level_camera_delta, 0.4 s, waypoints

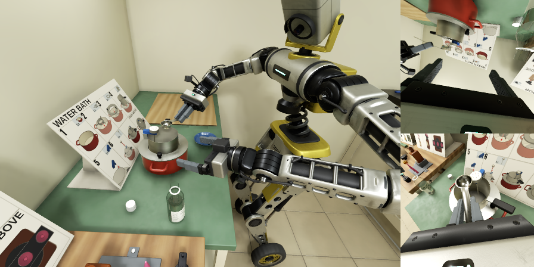R -70 351 641, -59 57 -58, -70 0 71, 16. L -9 333 417, -83 23 51, -52 4 -86, 110. Base. Camera 530, 2 55 84, 100 -3 0

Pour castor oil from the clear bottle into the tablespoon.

R500500500500500500493 L502526457497484500500 B500500500
